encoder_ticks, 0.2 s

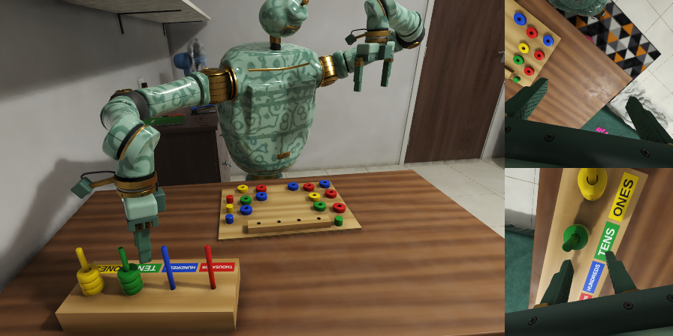R joints 99 70 -86 70 -133 108 56, 513 -581 124, 2 -13 -99, -100 0 -2, 46. L joints 131 43 -84 118 -105 128 -147, 381 167 326, 0 0 -100, 0 100 0, 110. Torso joints 218. Camera 996 -588 477, -81 42 -42, 48 87 -5
3174,2841,1065,2840,533,3273,2684,46,3540,2542,1091,3387,851,3502,379,110,218

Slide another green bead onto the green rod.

3161,2885,1076,3024,522,3303,2800,46,3540,2542,1091,3387,851,3502,379,110,218
